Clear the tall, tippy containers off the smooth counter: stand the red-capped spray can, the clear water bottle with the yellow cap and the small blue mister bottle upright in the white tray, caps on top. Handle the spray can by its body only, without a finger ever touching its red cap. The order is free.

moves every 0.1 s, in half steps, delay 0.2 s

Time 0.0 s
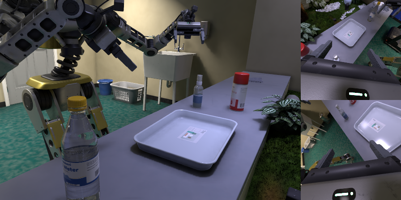C516 R483516415551562559548536420110e395523387 L544504499494555417400500507110e501516581

hold
L502508502500498500500
L504520504502494500495
L505536510506488500500
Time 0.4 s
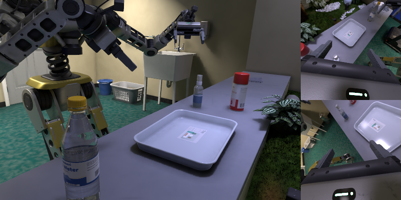C516 R483516415551562559548536420110e395523387 L544505499495555417400500506110e500516581

L511554517510480503495
L513564519512472503500
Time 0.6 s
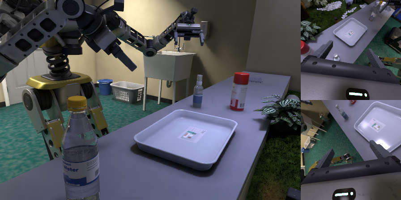C516 R483516415551562559548536420110e395523387 L545509500498557418400500502105e498517583

L513566519512470503495
L513564519512470503500
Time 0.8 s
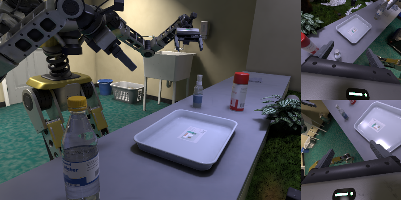C516 R483516415551562559548536420110e395523387 L547518503508561421401498489095e495519586

L513564519514470503497
L513564519514470501500e471518510
